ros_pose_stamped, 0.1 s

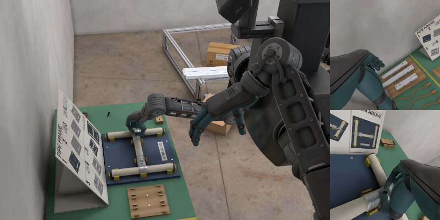R 428 -386 803, -1 0 -100, 66 -75 0, 5, tips 17 31 107, 19 59 109, 7 45 64, -10 43 57. L 292 246 1296, 0 0 -100, -100 0 0, 96, tips 15 12 123, 21 -106 124, 4 -106 125, -13 -107 122. Base. Camera 544 908 1848, -15 -80 -58, -99 17 2
right_pose: {position: {x: 0.4277, y: -0.3856, z: 0.8031}, orientation: {x: -0.937, y: -0.350, z: 0.004, w: 0.001}}
right_gripper: {position: 0.0054}
right_thumb: {thumb_x: 0.0174, thumb_y: 0.0313, thumb_z: 0.1070}
right_index: {index_x: 0.0188, index_y: 0.0587, index_z: 0.1089}
right_middle: {middle_x: 0.0068, middle_y: 0.0447, middle_z: 0.0636}
right_ring: {ring_x: -0.0100, ring_y: 0.0427, ring_z: 0.0565}
left_pose: {position: {x: 0.2922, y: 0.2457, z: 1.2962}, orientation: {x: 0.707, y: -0.707, z: 0.002, w: 0.000}}
left_gripper: {position: 0.0960}
left_thumb: {thumb_x: 0.0151, thumb_y: 0.0120, thumb_z: 0.1231}
left_index: {index_x: 0.0211, index_y: -0.1057, index_z: 0.1242}
left_middle: {middle_x: 0.0040, middle_y: -0.1063, middle_z: 0.1253}
left_ring: {ring_x: -0.0125, ring_y: -0.1068, ring_z: 0.1216}
base: {forward: 0.0000, left: 0.0000, turn_left: 0.000}

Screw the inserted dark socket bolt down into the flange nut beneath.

right_pose: {position: {x: 0.4308, y: -0.3851, z: 0.8030}, orientation: {x: -0.816, y: -0.578, z: 0.001, w: 0.003}}
right_gripper: {position: 0.0051}
right_thumb: {thumb_x: 0.0174, thumb_y: 0.0316, thumb_z: 0.1068}
right_index: {index_x: 0.0179, index_y: 0.0614, index_z: 0.1085}
right_middle: {middle_x: 0.0068, middle_y: 0.0432, middle_z: 0.0697}
right_ring: {ring_x: -0.0099, ring_y: 0.0407, ring_z: 0.0621}
left_pose: {position: {x: 0.2926, y: 0.2458, z: 1.2965}, orientation: {x: 0.707, y: -0.707, z: 0.002, w: 0.000}}
base: {forward: 0.0001, left: 0.0000, turn_left: 0.000}
